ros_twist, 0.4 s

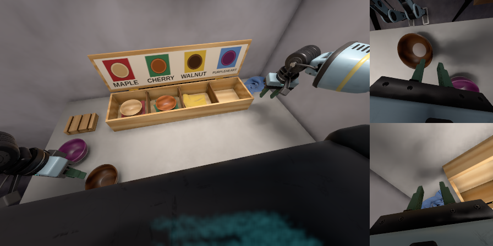R 519 -510 123, 19 -8 -98, 35 94 -1, 40. L 314 333 97, -6 -17 -98, 30 94 -18, 31. Base. Head -12 55. Camera 146 -14 551, 56 -11 -82, -20 -98 0

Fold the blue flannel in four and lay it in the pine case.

right_twist: {linear: {x: -0.023, y: -0.081, z: -0.007}, angular: {x: 0.00, y: -0.06, z: -0.10}}
right_gripper: {position: 0.041}
left_twist: {linear: {x: 0.000, y: 0.000, z: 0.000}, angular: {x: 0.00, y: 0.00, z: 0.00}}
left_gripper: {position: 0.031}
cmd_vel: {linear: {x: 0.000, y: 0.000}, angular: {z: 0.000}}
head: {pan: 0.00, tilt: 0.00}
